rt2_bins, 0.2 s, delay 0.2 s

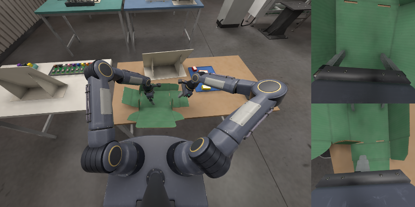R 498 -190 89, 0 35 -94, 100 2 0, 0. L 528 20 17, 0 -26 -97, -100 -1 0, 110. Base. Head 0 60. Camera 38 -1 775, 50 0 -87, 0 -100 0

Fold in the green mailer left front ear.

0 169 122 127 121 127 128 254 128 128 128 128 128 128 0 128 128 128 128 128
